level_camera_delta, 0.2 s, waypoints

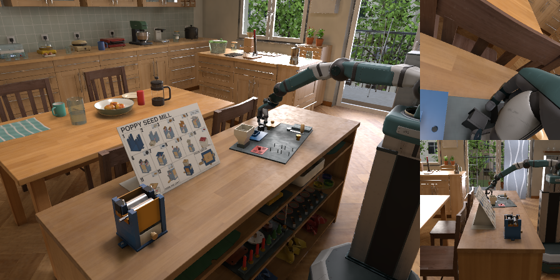R 305 621 1592, -6 98 -18, -41 14 90, 21, tips 15 22 125, 15 72 126, 6 43 74. Base. Camera 1474, 0 42 91, 100 -1 0

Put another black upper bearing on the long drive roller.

R501521500500500500499t500500500i500500500m500500499 B499500500
